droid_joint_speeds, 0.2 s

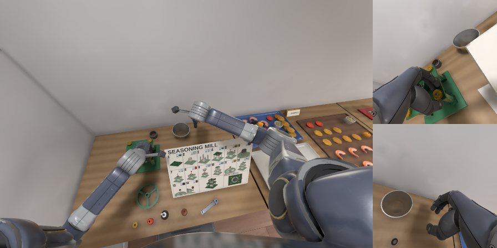R joints 35 57 -83 99 22 -93 76, 524 -140 222, 0 0 -100, 93 -36 0, 32, tips 15 23 124, 24 70 125, 6 70 126, -10 40 66, -21 39 60. L joints 76 29 -113 115 -1 -76 48, 411 133 139, 0 0 -100, -100 -3 0, 31, tips 15 -24 125, 24 -69 125, 6 -69 125, -10 -40 66, -21 -39 59. Torso joints 767. Base. Camera 107 -14 761, 61 -10 -79, -17 -99 0

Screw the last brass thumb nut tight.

[0.01, 0.00, 0.00, 0.01, 0.00, 0.00, 0.00, 0.67, 0.000, 0.000, 0.000, 0.000, 0.000, 0.000, 0.000, 0.000, 0.000, 0.000, 0.000, 0.000, 0.000, 0.000, 0.000, 0.00, -0.01, -0.01, 0.01, -0.03, -0.02, 0.03, 0.68, 0.000, 0.000, 0.000, 0.000, 0.000, 0.000, 0.000, 0.000, 0.000, 0.000, 0.000, 0.000, 0.000, 0.000, 0.000, 0.000, 0.000, 0.000, 0.00]
